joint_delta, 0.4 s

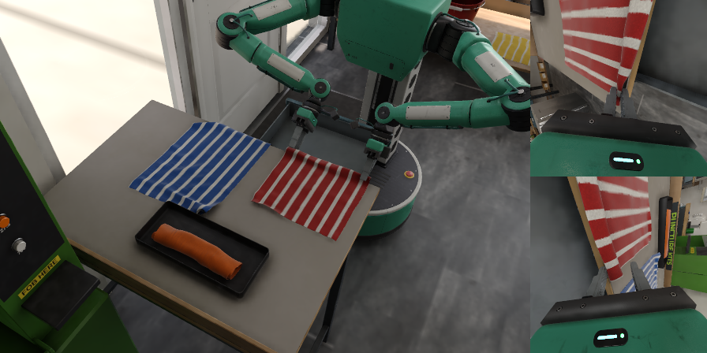R joints 87 27 -112 124 -161 82 16, 568 -48 834, 81 9 -58, 57 7 82, 44. L joints 102 45 -125 131 -144 72 19, 540 205 823, 64 7 -77, -76 -8 -64, 9. Torso joints 538. Base. Camera 1532 536 1941, -54 -39 -75, -59 81 0

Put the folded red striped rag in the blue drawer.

R505503507496527489489500 L500500500500499500500491
